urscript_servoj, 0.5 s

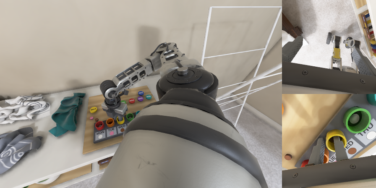R joints 71 76 -96 130 -110 74 -37, 303 -284 43, 0 0 -100, -100 -7 0, 22. L joints -25 126 40 115 123 -85 44, 361 269 305, 0 0 -100, 0 -100 0, 110. Torso joints 414. Base. Head -66 43. Camera 73 -76 492, 30 -67 -68, -91 -41 0
servoj([1.2438, 1.3229, -1.6841, 2.2646, -1.9162, 1.2941, -0.6472]) # right
rq_move(205) # right
servoj([-0.4297, 2.2003, 0.6941, 2.0116, 2.1535, -1.4776, 0.7606]) # left
rq_move(0) # left
set_torso([0.414])
set_base([0.000, 0.000, 0.0000])
set_head([-1.1531, 0.7506])

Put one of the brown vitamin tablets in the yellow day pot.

servoj([1.2691, 1.3396, -1.6594, 2.2883, -1.8765, 1.3294, -0.6535]) # right
rq_move(204) # right
set_head([-1.1503, 0.7508])
